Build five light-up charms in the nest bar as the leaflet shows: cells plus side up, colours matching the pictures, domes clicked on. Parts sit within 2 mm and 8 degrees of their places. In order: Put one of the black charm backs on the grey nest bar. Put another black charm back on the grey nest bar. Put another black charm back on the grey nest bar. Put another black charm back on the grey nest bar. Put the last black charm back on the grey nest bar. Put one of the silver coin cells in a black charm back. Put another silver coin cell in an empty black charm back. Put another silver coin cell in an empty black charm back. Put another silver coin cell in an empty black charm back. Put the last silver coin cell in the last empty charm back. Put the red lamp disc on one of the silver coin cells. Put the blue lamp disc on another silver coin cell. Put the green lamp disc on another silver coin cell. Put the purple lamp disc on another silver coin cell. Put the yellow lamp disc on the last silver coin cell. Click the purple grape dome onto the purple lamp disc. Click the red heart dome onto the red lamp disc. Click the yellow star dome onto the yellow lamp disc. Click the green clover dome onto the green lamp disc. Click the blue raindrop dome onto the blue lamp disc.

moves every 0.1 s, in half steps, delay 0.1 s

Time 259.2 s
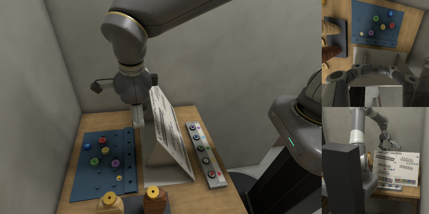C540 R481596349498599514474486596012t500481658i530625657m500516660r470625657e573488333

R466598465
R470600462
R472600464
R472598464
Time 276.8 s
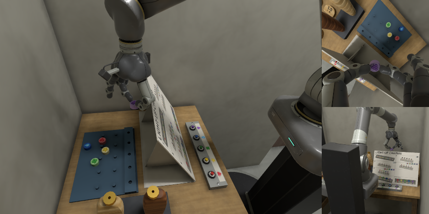C540 R482587362498600500429499571022t500476658i530595676m500520661r470595676e573486346

R581456542501536498500
R587476542500536498500
R591496543500536498500
R587522542501536498500
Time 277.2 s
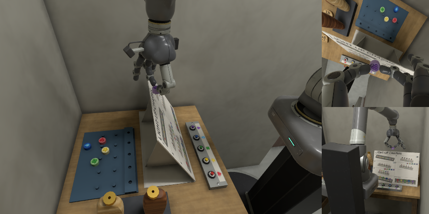C540 R500579372498600500452499588022t500476658i530595676m500520661r470595676e589476349

R580544538501536498500
R570562534500536498500
R564574533500536498500
R557582531502534500500
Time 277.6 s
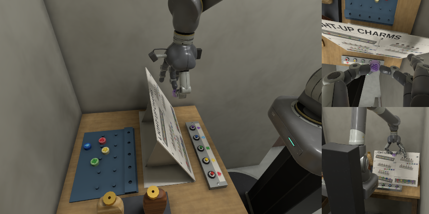C540 R518590380499600500478500598022t500476658i530595676m500520661r470595676e599472352

R551586529502534500500
R546590526500534500500
R541594525500534500500
R540594527502534500500
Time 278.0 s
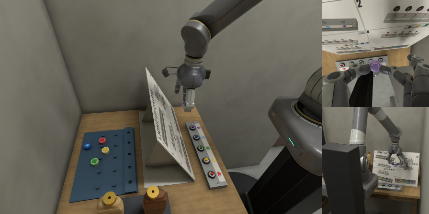C540 R529610386499600501505499600022t500476658i530595676m500520661r470595676e595473352

R539592525502532501500
R539586523500528502500
R536580522500524502500
R530568519500520502500
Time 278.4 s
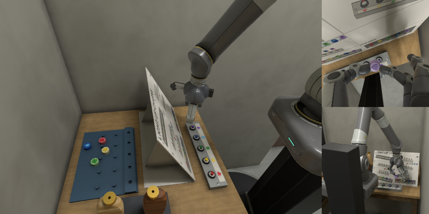C540 R538633392500600501531499595022t500476658i530595676m500520661r470595676e579481355

R524552515500514502500
R515540509500508502500
R507532504500504500500
R502526501
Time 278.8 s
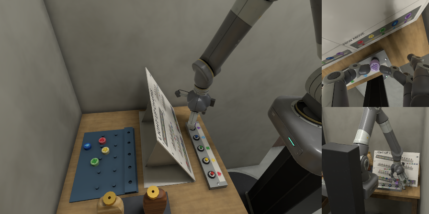C540 R542642394499600501538499593022t500476658i530595676m500520661r470595676e574485359

R500520500
R502516500
R500514500
R500512498
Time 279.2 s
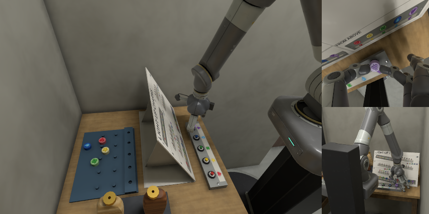C540 R542646394500600501538499592022t500476658i530595676m500520661r470595676e570487361

R500512500
R500518500
R500520500
R500510500500500500500
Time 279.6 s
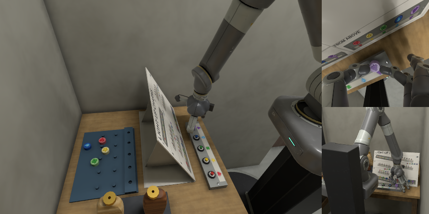C540 R542648394499600501538499592023t500475657i530595676m500521658r470595676e569488363

R500502498t500507498m500490497
R500500498t500502499m500496499
Rt500499500m500501500
Rt500497500m500502500
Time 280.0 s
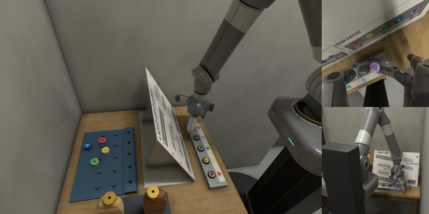C540 R542647394499600502538499592022t500475658i530595676m500520659r470595676e569488362

Rt500496500m500504500
hold
hold
Ri500511495m500502501r500511494
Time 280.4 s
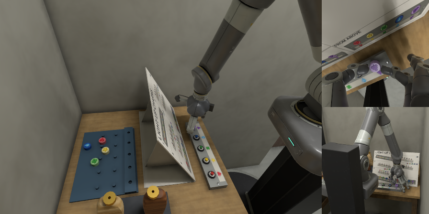C540 R542647394499600501538499592029t500471658i530595676m500524659r470595676e569488362

R500498502i500520489m500502501r500519489
R500488500i500520488m500502501r500520488
R498476499i500516489r500517488
R489466499500498500500t500501500i500511492r500511492
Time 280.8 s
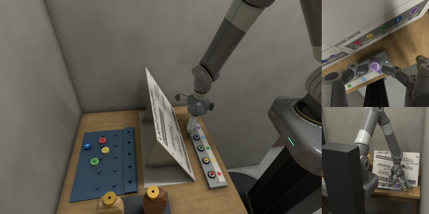C540 R542646394499600501538499592031t500471657i530615665m500525660r470614665e570487362

R479458499500496502500i500507494r500507494
R467446498500492502500r500504497
R458432496500490502500i500503497
R453422493500490502500i500504496r500501499
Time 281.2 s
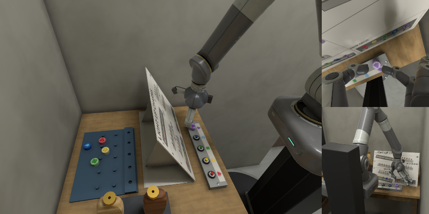C540 R536635394498600502534499594031t500472657i530621660m500526660r470624657e576483357

R447416493500488502500
R444414491500486502500i500505496
R442416490500484502500r500504497
R440418490501484504500i500503497
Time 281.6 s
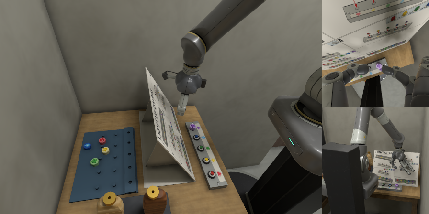C540 R523613392495600502523499597031t500472657i530624657m500526660r470622659e587477352

R437418487501486504500r500503497
R436420485500486502500
R433424486499484502500
R426430486499484504500
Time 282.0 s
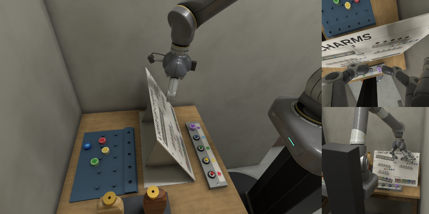C540 R511597389492600502514499599031t500472657i530625656m500526660r470625656e590475351

R421436483499486504500
R414446478499486502500
R410460479499488504500
R406484478499490504500
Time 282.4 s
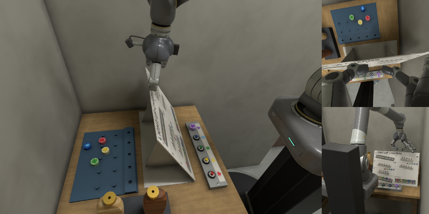C540 R492584385490599501502500600031t500472657i530625656m500526660r470625656e586477350

R404506479499492502500e429546487
R408532478
R414554478500498502500
R426568484
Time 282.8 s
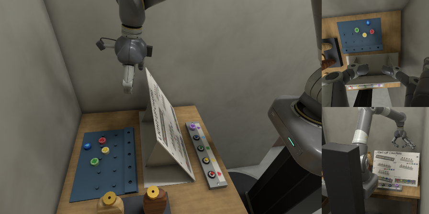C540 R472587380489599500498500600031t500472657i530625656m500526660r470625656e570487348

R433578486
R439584487
R445590487
R452592489
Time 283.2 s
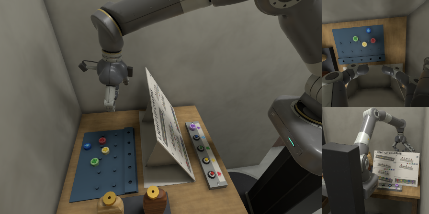C540 R457604377489599500497500600031t500472657i530625656m500526660r470625656e555502348

R454592491
R454594491
R458592490
R465582490
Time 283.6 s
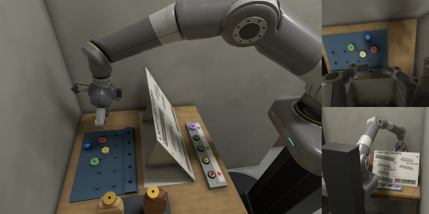C540 R446625375489599500497500600031t500472657i530625656m500526660r470625656e544519349

R471570493
R479554497
R487542499
R494532500
